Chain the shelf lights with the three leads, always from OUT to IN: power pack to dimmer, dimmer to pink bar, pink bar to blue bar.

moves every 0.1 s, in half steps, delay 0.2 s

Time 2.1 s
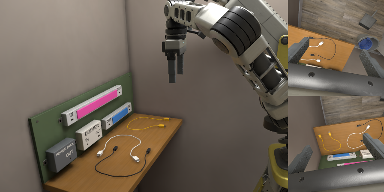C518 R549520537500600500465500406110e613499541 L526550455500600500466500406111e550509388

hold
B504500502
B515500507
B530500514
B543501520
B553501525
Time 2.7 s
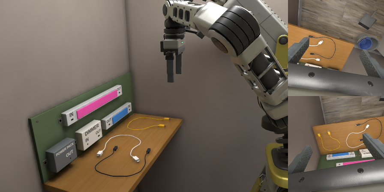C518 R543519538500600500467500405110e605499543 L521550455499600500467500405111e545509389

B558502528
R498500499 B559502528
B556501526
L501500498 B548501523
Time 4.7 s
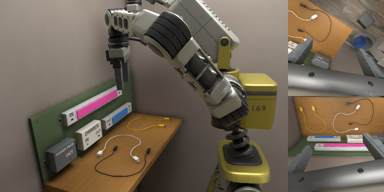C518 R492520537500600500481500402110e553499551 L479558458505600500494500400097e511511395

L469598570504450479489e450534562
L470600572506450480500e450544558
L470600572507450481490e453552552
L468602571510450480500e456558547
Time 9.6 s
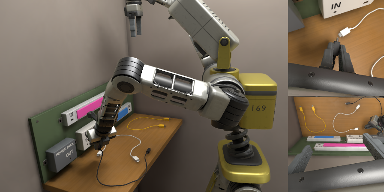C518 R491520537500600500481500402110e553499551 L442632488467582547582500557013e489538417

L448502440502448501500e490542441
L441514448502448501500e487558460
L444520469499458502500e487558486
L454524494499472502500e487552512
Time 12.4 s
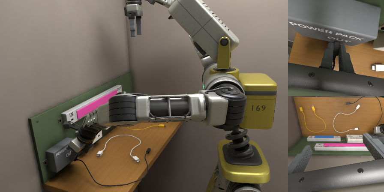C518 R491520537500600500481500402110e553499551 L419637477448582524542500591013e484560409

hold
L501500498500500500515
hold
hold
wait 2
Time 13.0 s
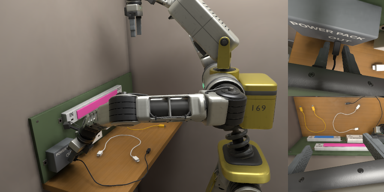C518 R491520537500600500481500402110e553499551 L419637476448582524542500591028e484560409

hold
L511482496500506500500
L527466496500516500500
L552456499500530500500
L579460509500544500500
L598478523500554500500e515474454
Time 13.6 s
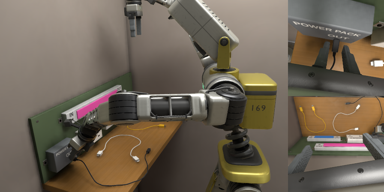C518 R491520537500600500481500402110e553499551 L423632476450582528549500587028e485556403

L608498535500560500500e510484471
L613510542501562498500
L612514544501562498500
L614516545500564500500
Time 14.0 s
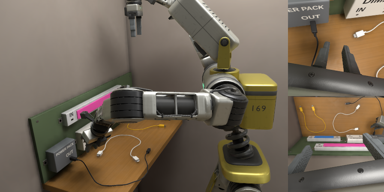C518 R492520537500600500481500402110e553499550 L444628481465582546580501560028e488552395

L612514544500564500500
L611514545500562500500
L611516545498562499500
L607516541498560499500e489524535
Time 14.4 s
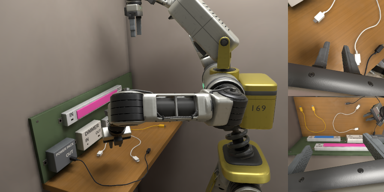C518 R492520537500600500481500402110e553499551 L469631491490582557599501517028e487555397

L598514536501554498500e491524536
L577510530500542500500
L553506520500530500500
L526502511500516500500
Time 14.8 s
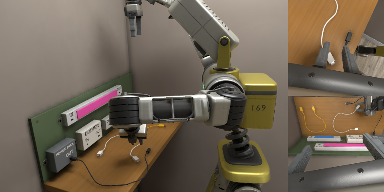C518 R492520537500600500481500402110e553500550 L491635500514582556597500476028e485560404

hold
L500500500
hold
L500502500
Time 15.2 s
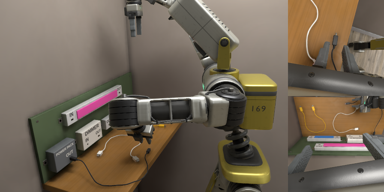C518 R491520537500600500481500402110e553499550 L496635502519582554594500466028e484561406

L502516510500498500500
L508534520501496498500
L511548526501496498500
L511554528500496500500
L508546520500496500500
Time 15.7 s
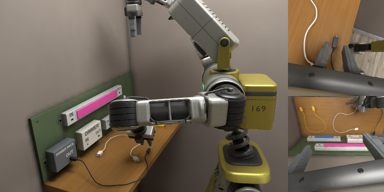C518 R491520537500600500481500402110e553499550 L497641505519582554595500468028e484565411

L504534511
L500522504
L502514501
L500508500
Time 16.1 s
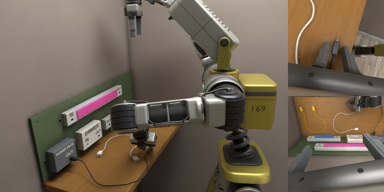C518 R491520537500600500481500402110e553499550 L499649508518582555595500469028e484569415

hold
hold
L500498500500500500472
hold
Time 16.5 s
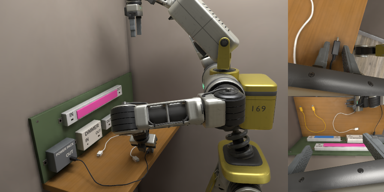C518 R491520537500600500481500402110e553499550 L499650508518582555595500469028e484570416

hold
hold
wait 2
L500476500502494501500
L497446496502486501500
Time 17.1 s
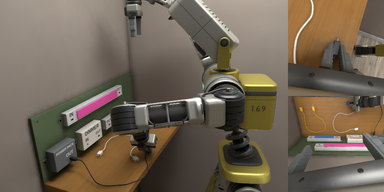C518 R491520537500600500481500402110e553499550 L499650508518582555595500469013e484570416

L489422486500476500500
L477414470500466500500e507424461
L459426448500458500500
L444446429501450498500
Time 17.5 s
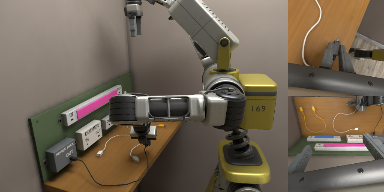C518 R491520537500600500481500402110e553499550 L496635505507581558599501486013e484557410

L434466422501446498500
L426480424500446500500
L418490445500446500500e516504452
L414498470500444500500e504508488
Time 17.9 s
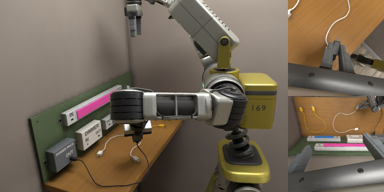C518 R491520537500600500481500402110e554499551 L482627489485581557597500525013e489553392

L410506501500442500500e488518528
L408512527500442500500e478524556
L407518547500444500500e474528586
L408522557500446500500e478530596
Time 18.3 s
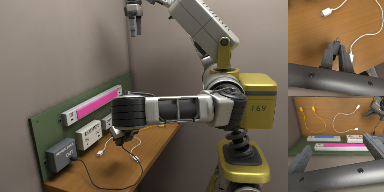C518 R492520537500600500481500402110e553499551 L463627488464581546578500562013e487556396

L413528557500452500500e485534600
L420532551499458502500e492536595
L438532538501468503500e499534576
L456528525502480501500
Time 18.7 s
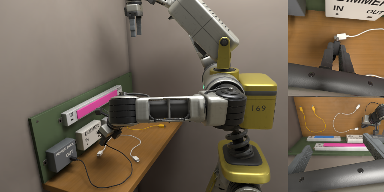C518 R491520537500600500481500402110e553499550 L444633499450581529551500586013e484563416

L478518511500492500500
L495506506500498500500
hold
hold
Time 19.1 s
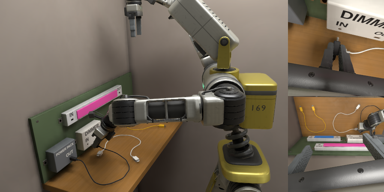C518 R491520537500600500481500402110e554499551 L438637502447581525542500591013e484567423

hold
L492500503
L483500507
L482500509
L485500508
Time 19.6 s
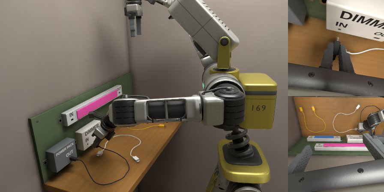C518 R492520537500600500481500402110e554499551 L436637503447581525542500591013e484567424

L486500506
L486500506
L485500508
L482500509
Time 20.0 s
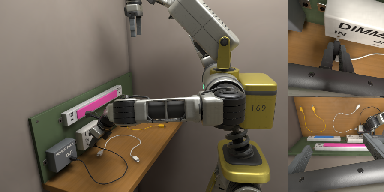C518 R492520537500600500481500402110e554499551 L433637504447581525542500591013e484568427

L480500508
L480500508
hold
L484500505
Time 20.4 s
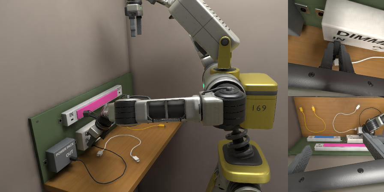C518 R492519537500600500481500402110e554499551 L431637505448582524542500591013e485569429

hold
hold
L489500504501500503500
L496500500
L498500499500500500500
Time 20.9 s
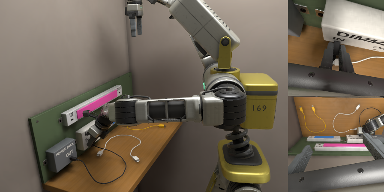C518 R492519537500600500481500402110e554499551 L431637505448582524542500591013e485569429

L501502498
hold
hold
L501502498500500500515
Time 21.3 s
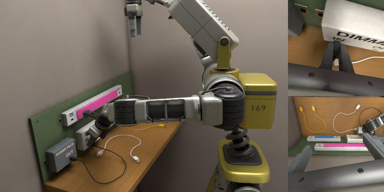C518 R491520537500600500481500402110e553499551 L431637505448582525543500590013e485569428

hold
hold
hold
hold
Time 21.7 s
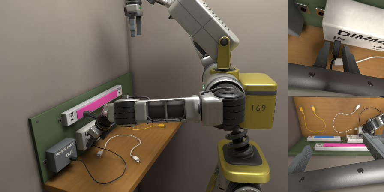C518 R492520537500600500481500402110e554499551 L431637505448582525543500591028e485569428

hold
R495520493499510497500 L510480494
R488544487497522492497e483516516 L522458484
R483570480496536487500e469528529 L531442466
R478588473493548483500e460536534 L538436447
R474600467491554482500 L539436428e503446414
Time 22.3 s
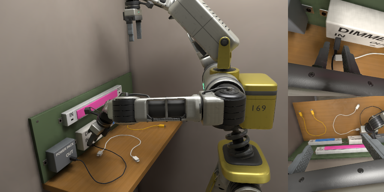C518 R489528535505600498466500406107e550502554 L436630501447581525543500590028e484563421

R473608466488558483496e465532525 L537444413e510450409
R472610463486560484500e464544536 L534452407
R471612465483560485500e465550538 L532454406
R469612468481558488500e468556542 L533456405
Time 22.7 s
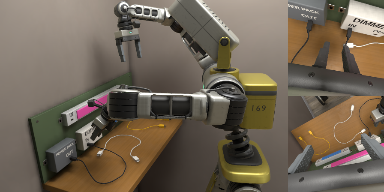C518 R484551527515598485430500429103e542510560 L444617484447581525542500591028e486553402

R467610468480558490497e469566547 L532456402
R464610470481558493500 L531456404
R459612475481556493500 L532456406
R455610479480554494500e481560528 L533456405
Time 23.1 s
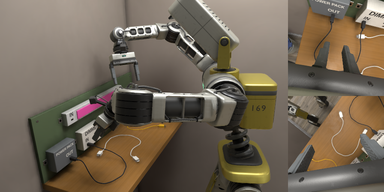C518 R476576520513593466406500465100e535523569 L451607463447581525543500591028e495548380

R454610481480554499496e481564528 L531456404
R451610482481552502500e484560523 L531454404
R451610482481552502500e482552513 L533454405
R450610484482552504500 L531456404
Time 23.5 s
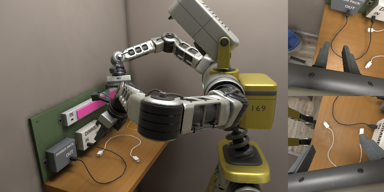C518 R467600515498587450400500504096e531536574 L458597443447581525543500591028e511549361

R450610484483552507497 L531456404
R452604484485550508500 L530456405
R456594484487544509500 L530458410
R465574489489536508500 L524466427
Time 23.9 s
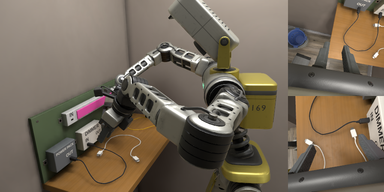C518 R457621512478580444407501538093e527545575 L464589425447581525542500591028e525554350

R474554494493526505500 L517476448
R486528497 L508488471
R496510500499504502500
hold
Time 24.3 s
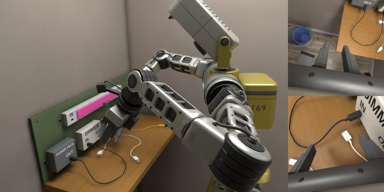C518 R451635509462575445419501558093e523554572 L469582411447581525543500591028e539562344

hold
R496510495502496501500
R493524492502494501500
R492532489500494500500
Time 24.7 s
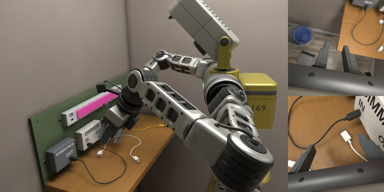C518 R450636509461574446419500558093e522555572 L469582410448582525542500591028e540562344

R492532489500494500500
R493532487500494500500
R493528487
R490524488
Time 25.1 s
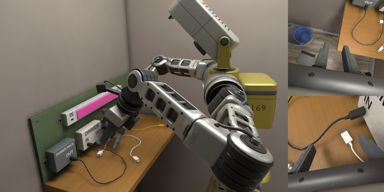C518 R449643506464574444416500554093e520563570 L469582410448582524542500591028e540562344

R492520489
R495516488
R494514490
R495512493
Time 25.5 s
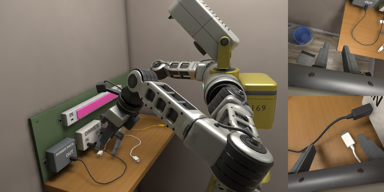C518 R447648504464574444416500554093e518567567 L469582410448582524542500591028e540562344

R496508495500498500500
hold
hold
hold
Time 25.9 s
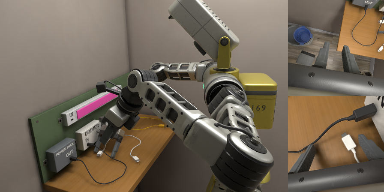C518 R446650503464574443415500553093e517569566 L469582410448582525542500591028e540562344

R500500500500500500460
R500500500500500500460
R500500500500500500460
R502500501500500500460
R500500500500500500460
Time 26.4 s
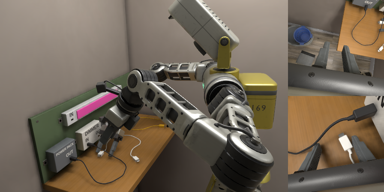C518 R446650503464574443415500553042e517569566 L469582410448582525542500591028e540562344

R500500500500500500491
R501500498500500500491
R500500500500500500491
R500500500
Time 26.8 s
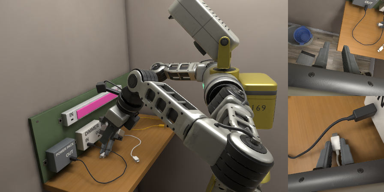C518 R446650503464574443415500553018e517569566 L469582410448582525542500591028e540562344

hold
hold
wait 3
Re503508504
Re510520512
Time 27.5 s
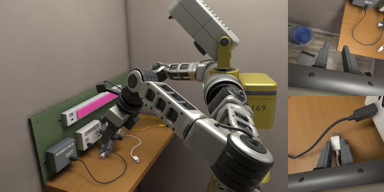C518 R446650503464574443415500553018e517569566 L469582410448582525542500591028e540562344

Re512526513
Re511526510 L500498500
Re514530512
Re516534513
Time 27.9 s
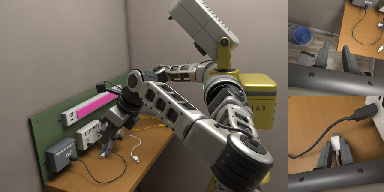C518 R446650503464574443415500553018e519574568 L469582411448582525542500591028e540562344

R509494513500502500500e520522522
R519486530500504500500e529498535
R521464533502514501500e524462537
R516442526500530500500e516416531
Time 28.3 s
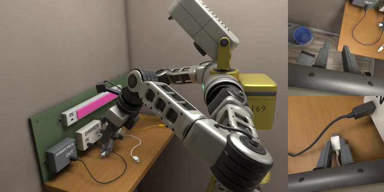C518 R448648506463574444416500555018e523578573 L469582410448582525542500591028e540563344

R510446516500536500500e503410513
R508468511500534500500e498430499
R505484507498530499500e499458497
R505486507499532497500e506488505
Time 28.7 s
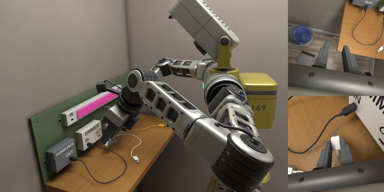C518 R451638510451574455431499572018e525561576 L469582410448582525542500591028e540562344

R506486510499542497500e514520516
R506484514500552500500e515540519
R505484516499556502500e509538509 Le500498500
R504486518499556502500e497528496
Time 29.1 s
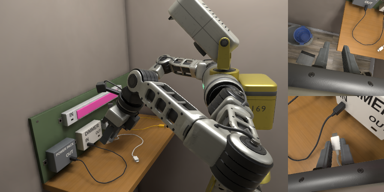C518 R453635512441575471455500589018e527564579 L469582411448582525542500591028e540563344

R503488515499554502500e488520487
R503492515499554502500e481518479
R502494519500554500500e476516472
R497498519500554500500e471512465
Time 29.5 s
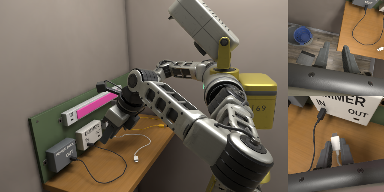C518 R453633516433574496495500600018e525569576 L469582410448582524542500591028e540562344

R489506521500552500500
R481512524502548501500
R476518521502536501500
R473520518500522500500
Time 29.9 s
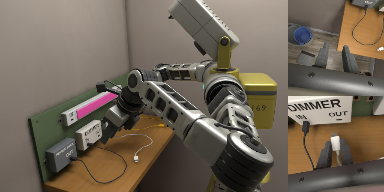C518 R452633520435574519529500596018e521571571 L469582410448582524542500591028e540562344

R484514510
R495506502500502500500
R500500500
hold
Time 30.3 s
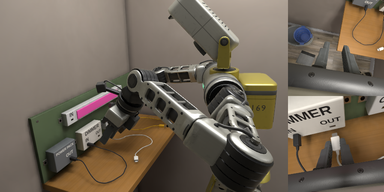C518 R448636523439574529542500591018e518574565 L469582411448582524542500591028e540562344

R497500501
R489500504
R481498506
R482498509
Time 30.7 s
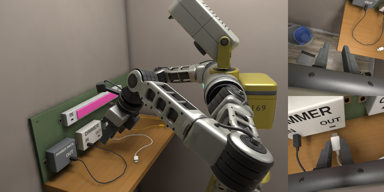C518 R447636523439573529542500591018e517574565 L469582410448582525542500591028e540562344

R485500508
R487500507
R487500504
R485498508
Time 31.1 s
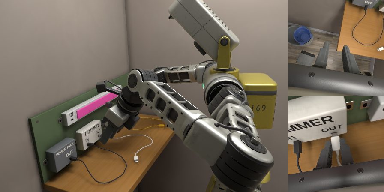C518 R443636525439574529542500591018e517574565 L469582410448582525542500591028e540562344

R482500509
R478500511
R478500511
hold
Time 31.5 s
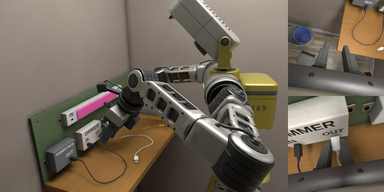C518 R441636525439574528542500591018e517575564 L469582410448581525542500591028e540562344

hold
hold
R490500506
R496500503499500502500
R500500500
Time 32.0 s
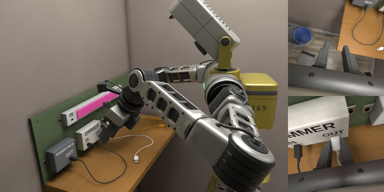C518 R441636525440575528542499591018e517575564 L469582410447581525542500591028e540562344

R501500498
hold
hold
R503500499
